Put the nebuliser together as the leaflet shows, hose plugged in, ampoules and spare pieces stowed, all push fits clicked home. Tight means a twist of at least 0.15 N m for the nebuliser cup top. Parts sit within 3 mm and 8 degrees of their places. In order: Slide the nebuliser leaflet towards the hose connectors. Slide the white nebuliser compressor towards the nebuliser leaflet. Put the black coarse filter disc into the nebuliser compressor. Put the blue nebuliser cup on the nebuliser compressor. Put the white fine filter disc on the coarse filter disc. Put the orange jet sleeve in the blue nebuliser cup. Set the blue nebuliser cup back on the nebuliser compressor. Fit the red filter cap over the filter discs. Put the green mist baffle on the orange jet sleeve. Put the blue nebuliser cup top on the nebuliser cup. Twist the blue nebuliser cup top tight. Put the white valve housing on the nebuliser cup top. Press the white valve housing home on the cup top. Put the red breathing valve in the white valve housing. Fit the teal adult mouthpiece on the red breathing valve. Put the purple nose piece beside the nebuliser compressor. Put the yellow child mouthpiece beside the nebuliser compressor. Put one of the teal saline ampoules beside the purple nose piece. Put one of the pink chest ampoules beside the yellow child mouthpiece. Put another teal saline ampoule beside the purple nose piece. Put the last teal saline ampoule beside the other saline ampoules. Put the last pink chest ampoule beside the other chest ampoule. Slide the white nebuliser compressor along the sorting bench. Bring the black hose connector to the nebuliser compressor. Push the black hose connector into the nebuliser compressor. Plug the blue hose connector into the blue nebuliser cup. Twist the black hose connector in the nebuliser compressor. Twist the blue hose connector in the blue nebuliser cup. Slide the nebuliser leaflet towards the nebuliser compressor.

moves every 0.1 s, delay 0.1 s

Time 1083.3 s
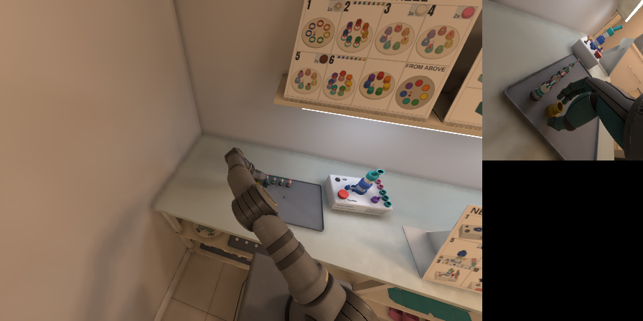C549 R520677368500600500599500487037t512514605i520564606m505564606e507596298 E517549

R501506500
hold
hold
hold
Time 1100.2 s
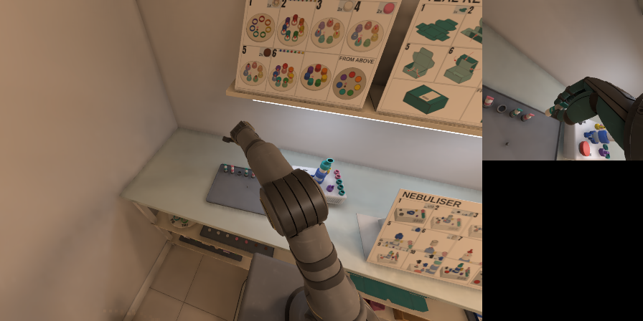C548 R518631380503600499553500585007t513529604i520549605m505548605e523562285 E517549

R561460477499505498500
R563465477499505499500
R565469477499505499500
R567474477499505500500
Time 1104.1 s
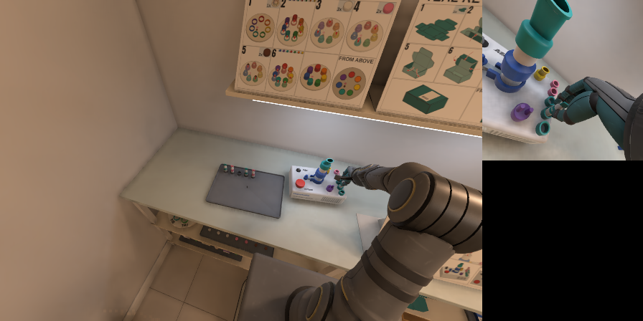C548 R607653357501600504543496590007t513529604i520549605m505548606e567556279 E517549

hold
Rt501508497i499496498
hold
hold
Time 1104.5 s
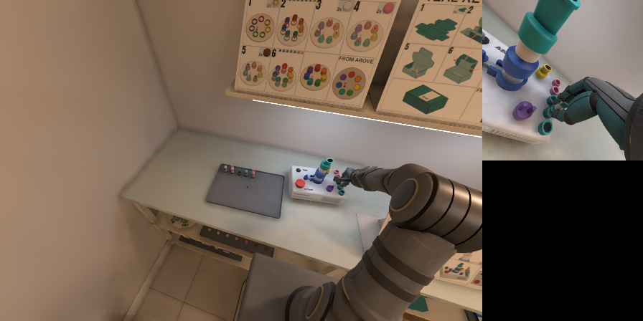C548 R607655357501600504543496590007t513529604i520549605m505548606e569557279 E517549

hold
Rt501506499i499497500m500497499
R501499500t500502500i500499500m500499500
R501498500t500499500i500501500m500501500
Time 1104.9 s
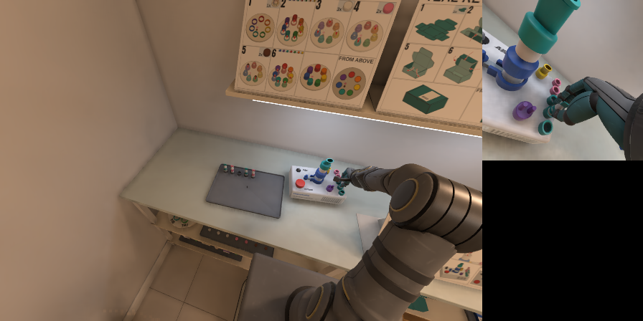C548 R607655357501600504543496590007t513529604i520549605m505548606e569557279 E517549

R501496500t500499500m500501500
R500486500t500498500i500502500m500502500
R500474500t500498500i500503500m500503500
R499458500500499500500t500495500i500505500m500507500
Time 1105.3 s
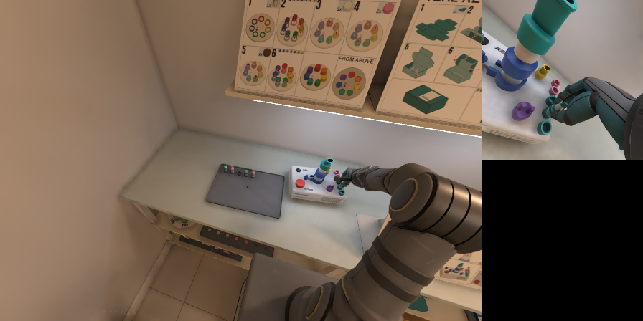C548 R607654357501600504543496590010t513527604i520550605m505550606e568557279 E517549

R497446500
R490437501499497499500i500503500m500504499
R481435503499495499500i500502500
R467441508498493498500
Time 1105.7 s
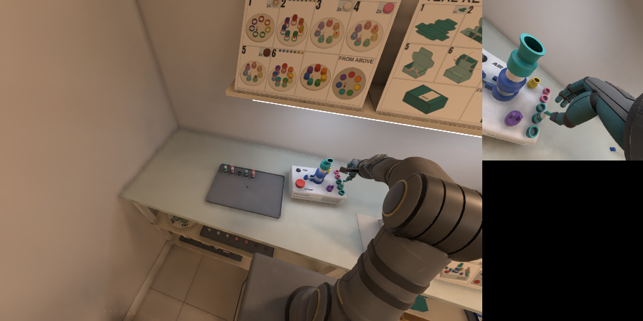C548 R606639357502600504542496591020t513523604i520555605m505556606e560552275 E517549

R456450514498493498500
R445463520498492498500
R439475525498493497500
R435486527498493497500
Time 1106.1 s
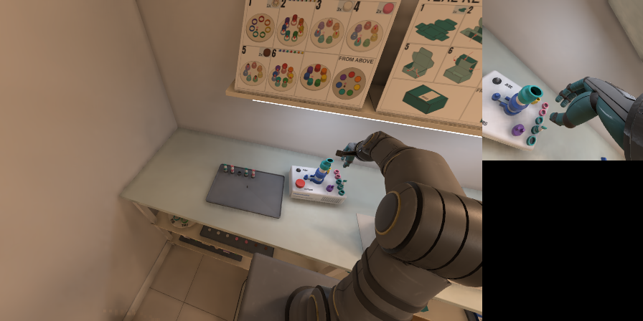C548 R594622360504600502535497594021t513522604i520556605m505556605e552548269 E517549

R433495529498493496500
R432502529498493497500
R432508528498493497500e478506518
R432512527498493497500
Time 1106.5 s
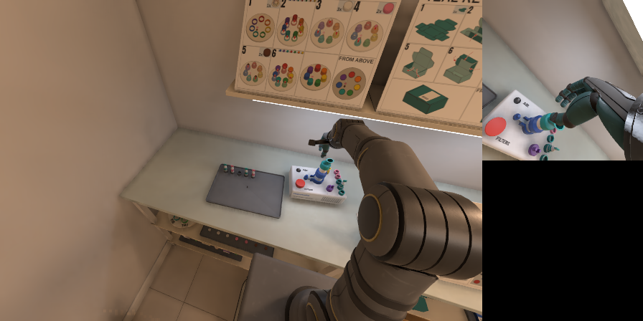C548 R574619369507600500528498596021t513522604i520556605m505556605e547548271 E517549

R432517526498493496500
R433520524499492496500
R434524522499492497500
R435528519499491497500
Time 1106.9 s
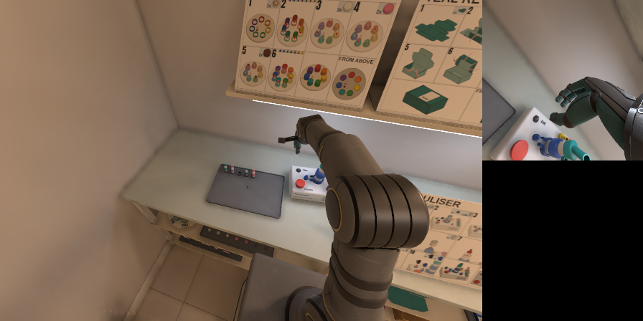C548 R552624377511599498520499598021t513522604i520556605m505556605e539552278 E517549

R436532517499491497500
R439537513500490497500
R442542510500489498500
R448547505500489498500
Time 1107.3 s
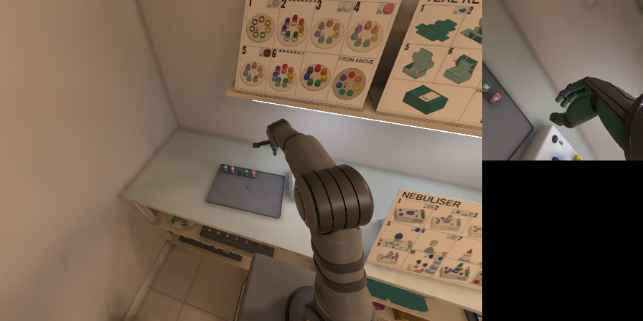C548 R532633383515599499511500599021t513522604i520556605m505556605e531557285 E517549

R455550502500489499500
R466550499500491499500
R478547498500494500500
R489540498500496500500
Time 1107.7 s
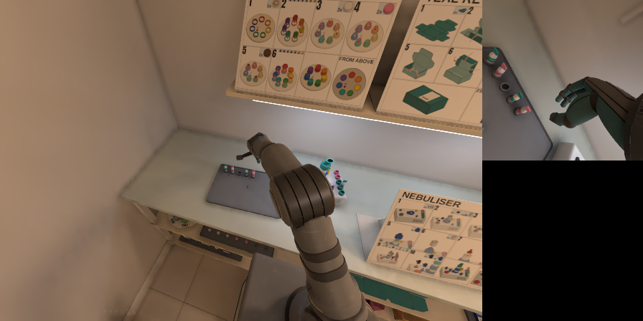C548 R520647384517598500499500600021t513522604i520556605m505556605e526563289 E517549

R496532498
R500520499
hold
R501503500
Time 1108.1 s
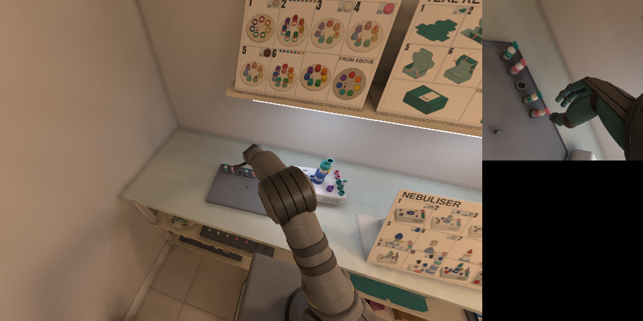C548 R517658383518598500495500600021t513522604i520556605m505556605e523568292 E517549

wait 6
R502499500
hold
hold
hold
R502503500
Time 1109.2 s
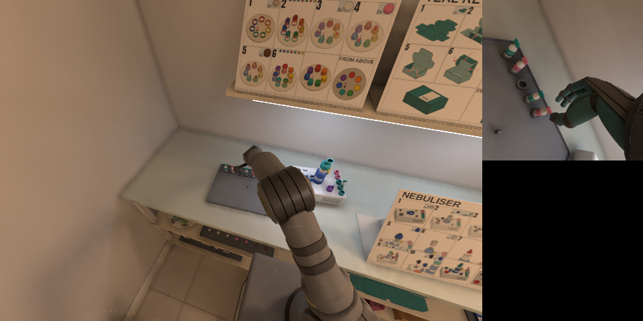C548 R517659384517598501495500600021t513522604i520556605m505556605e523569293 E517549

R502506500
R502511500
R501515499
R501516499
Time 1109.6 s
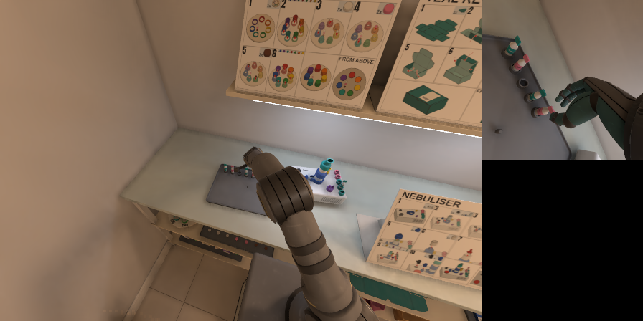C548 R518662384517598501495500600021t513522604i520556605m505556605e522570293 E517549

R501516500
R501514500
R501512500
R500510500
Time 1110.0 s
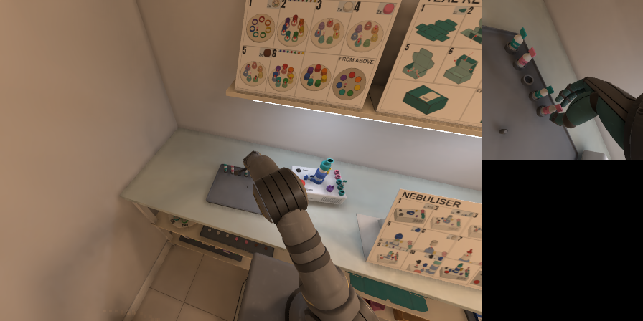C548 R518667383517598501495500600021t513522604i520556605m505556605e521572295 E517549

R501508500
R501505500
R501503500
hold
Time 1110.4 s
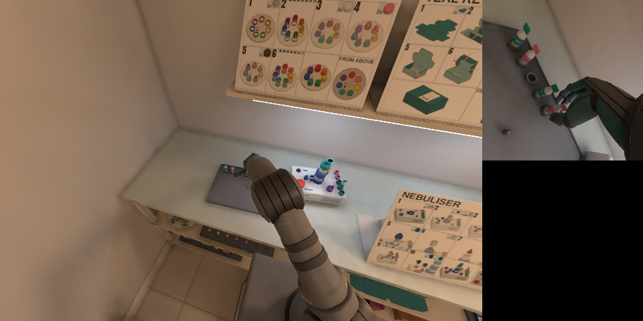C548 R518669384517598501495500600021t513522604i520556605m505556605e520574295 E517549

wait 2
Rt500503500i500497500m500498500
Rt500505500i499495500m500496500
Rt500505500m500496500
Rt500505500i500495500m500496500
